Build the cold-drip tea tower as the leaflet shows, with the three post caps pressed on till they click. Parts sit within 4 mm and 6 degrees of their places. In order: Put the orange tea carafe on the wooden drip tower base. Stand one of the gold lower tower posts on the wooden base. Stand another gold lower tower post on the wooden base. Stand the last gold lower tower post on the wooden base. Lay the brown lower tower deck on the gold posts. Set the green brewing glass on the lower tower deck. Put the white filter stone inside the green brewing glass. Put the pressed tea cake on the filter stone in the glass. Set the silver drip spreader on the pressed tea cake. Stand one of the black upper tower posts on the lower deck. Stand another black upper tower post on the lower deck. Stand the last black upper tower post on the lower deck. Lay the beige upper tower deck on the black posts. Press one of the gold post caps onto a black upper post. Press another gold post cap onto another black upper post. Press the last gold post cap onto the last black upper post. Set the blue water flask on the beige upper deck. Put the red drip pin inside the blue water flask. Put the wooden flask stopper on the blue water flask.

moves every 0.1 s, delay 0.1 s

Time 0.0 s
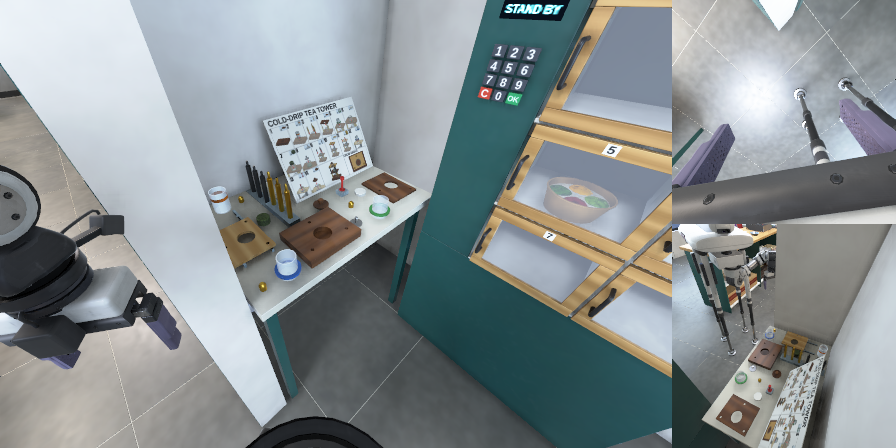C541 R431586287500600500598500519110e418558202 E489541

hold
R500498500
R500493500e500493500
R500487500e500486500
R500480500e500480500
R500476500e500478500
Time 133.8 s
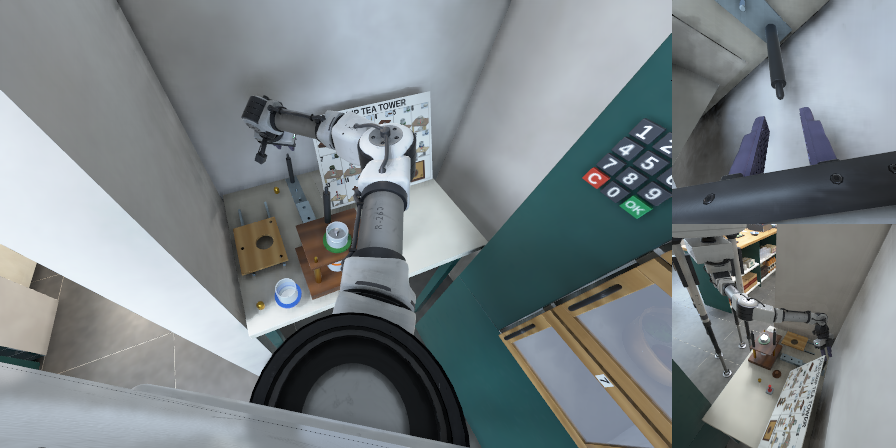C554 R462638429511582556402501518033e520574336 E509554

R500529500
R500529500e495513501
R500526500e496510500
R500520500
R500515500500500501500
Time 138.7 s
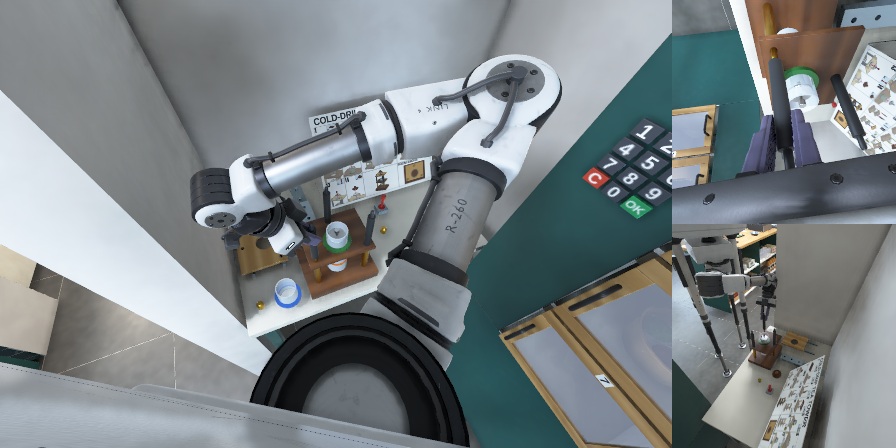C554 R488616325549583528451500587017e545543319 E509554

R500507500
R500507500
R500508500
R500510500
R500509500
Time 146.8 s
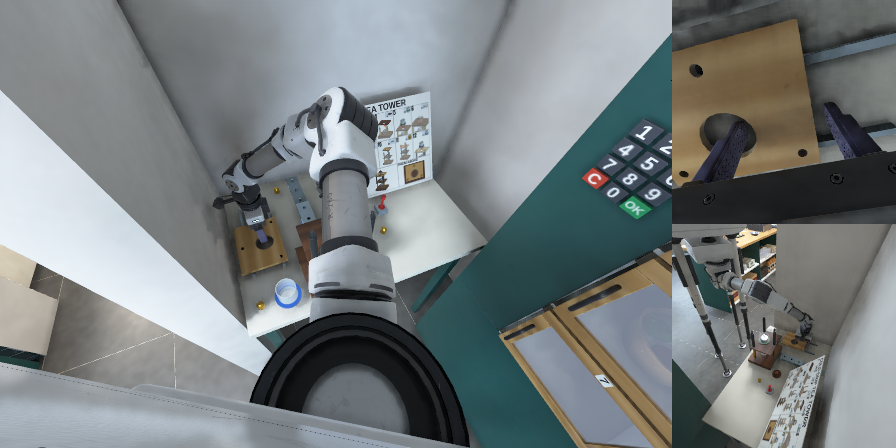C554 R440675373500600502465498594080e500560337 E509554

hold
hold
R500500500500500500460
R500500500500500500460
R500500500500500500490
R500500500500500500490
R500500500500500500490
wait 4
R500498500
R500496500e506501500
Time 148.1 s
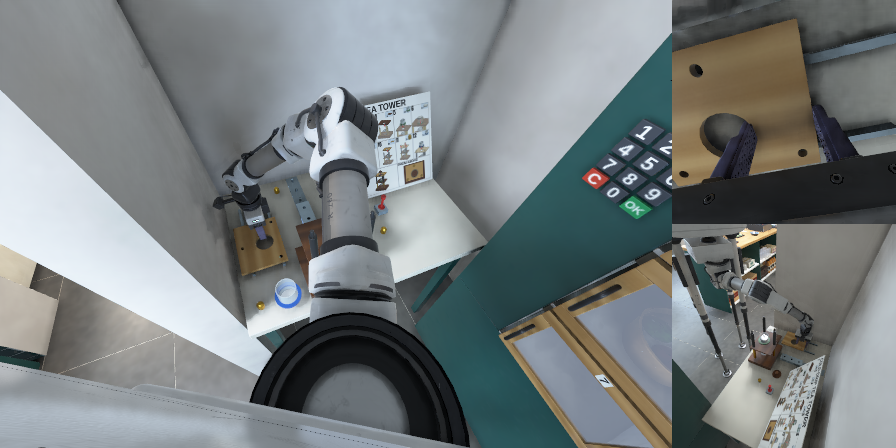C554 R440675373500600502465499594056e500560337 E509554

R500493500e508501500
R500489500e510501500
R500480500e515498499
R503470499500501500500e519493498
R507458497500505500500e526486495
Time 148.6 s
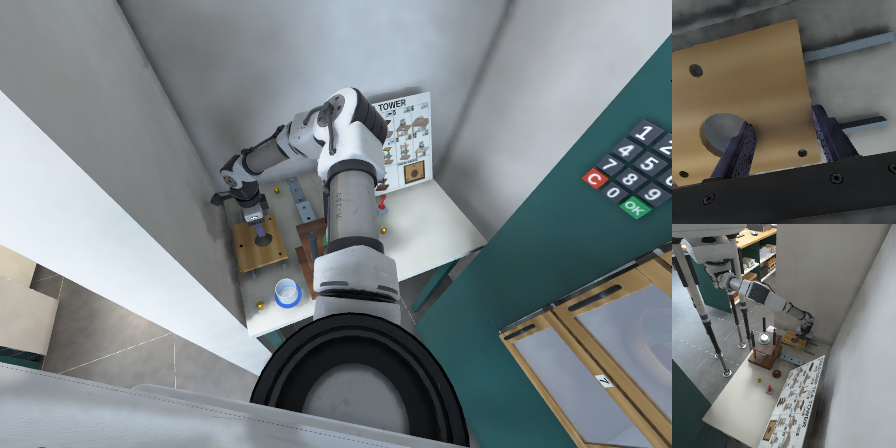C554 R441670373500600502465498594056e504560337 E509554

R512450495499509500500e529479492
R519449493499513500500e534480490
R525450491499516500500e538483488
R530454490499518500500e544490486
R534456489500519500500e545493484
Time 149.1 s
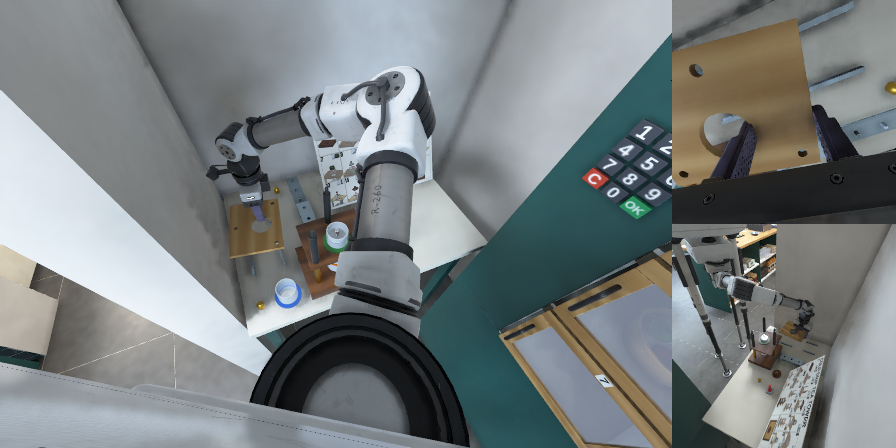C554 R448645370500600502483498598056e521550332 E509554

R536458488500520500500e546498482
R536458487499520500500e543502481
R536459487499519500500e539497478
R536459487499519499500e536496477
R536459487499519499500e535501477
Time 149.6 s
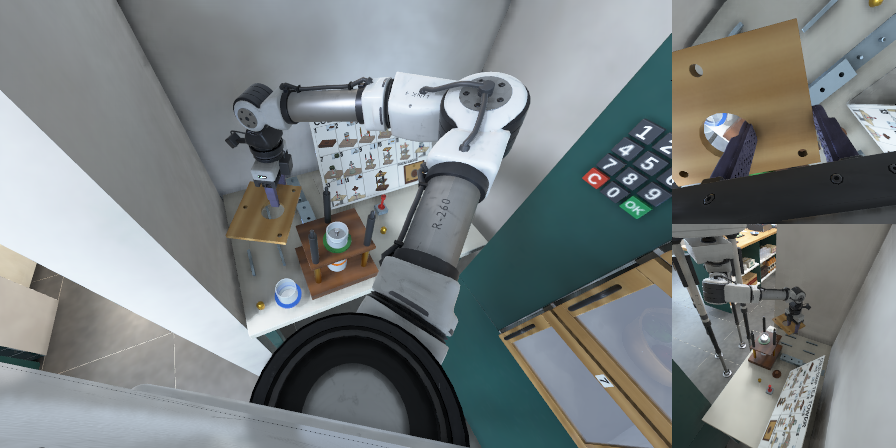C554 R466623363500600502518498598056e545548321 E509554

R536459487499519500500e533502476
R537459487499519500500
R536459486499519500500e526491472
R536459486499520500500e525496473
R536459487499520500500
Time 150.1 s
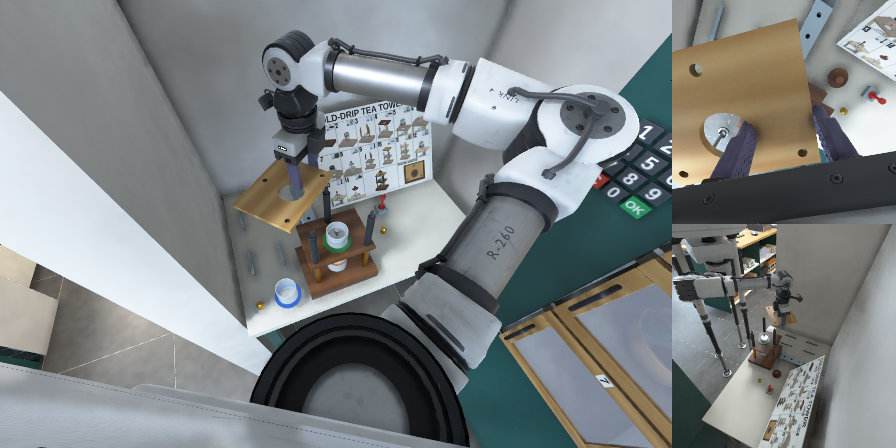C554 R485601356500600502551499586056e561546307 E509554

R536459487499519500500
R536460487499519500500
R535466487499518500500e514484467
R534475488499516500500e513487468
R528495490499514500500e513497474
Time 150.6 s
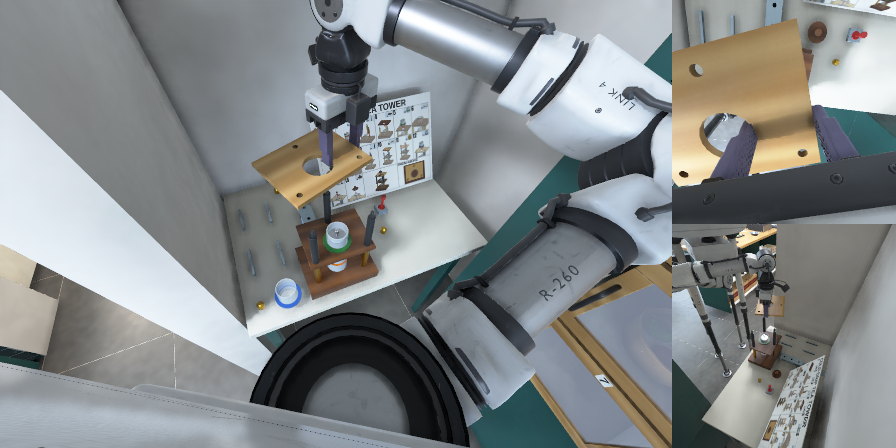C554 R504580348500600501577499564056e571539291 E509554

R520516493500513500500e512506482
R511536496500514500500e511512489
R505548498500514500500e509514494
R501553499500511501500e508517499
R500549499500508501500e506517502
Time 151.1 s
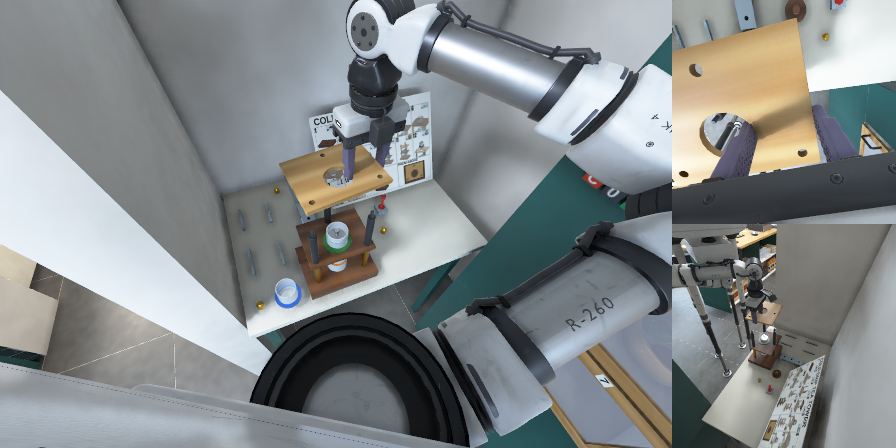C554 R514591344501600501591499541056e577542282 E509554

R500537500
R500523500500501500500
R499510500
hold
R500500500
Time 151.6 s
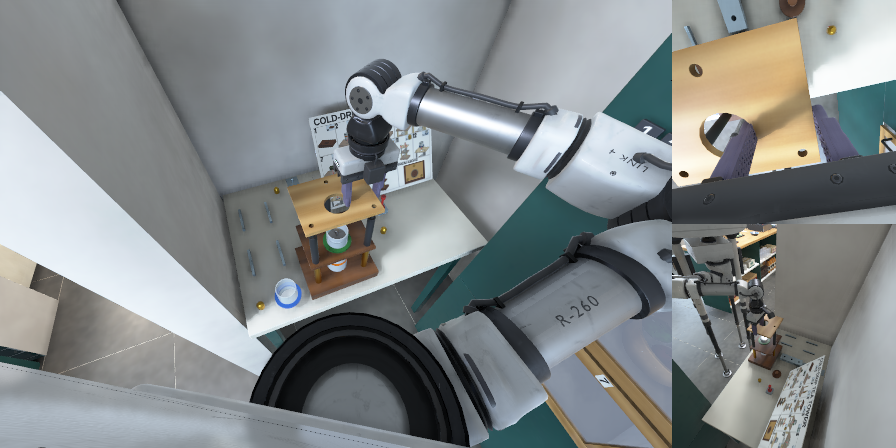C554 R514608344500600500594499535056e579548283 E509554

hold
hold
R500502500
R500505501
R500506501501500501500
R500505500
